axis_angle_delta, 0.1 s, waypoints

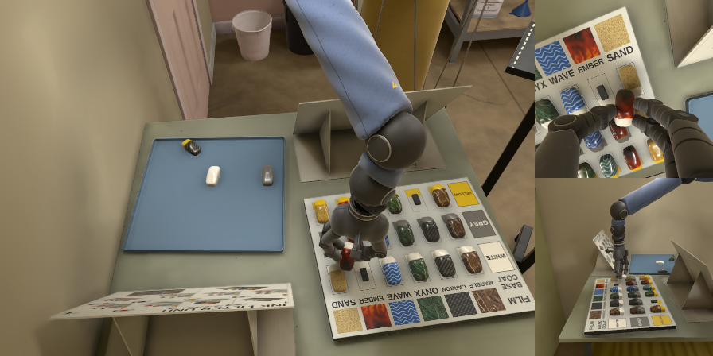R 934 -377 77, -3 -4 -100, -33 -94 5, 23, tips 0 -22 176, 15 23 178, -15 24 177. Base. Camera 1342 -519 886, -61 -4 -79, 2 100 -6

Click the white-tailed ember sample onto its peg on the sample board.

position: 1.6 1.7 -0.1; rotation: -0.01 -0.07 1.00 9.3; gripper: 0.8; thumb: 0.0 2.4 -1.1; index: 0.0 -2.0 -0.7; middle: 0.0 -2.0 -0.7
base: 0.0 0.0 0.0
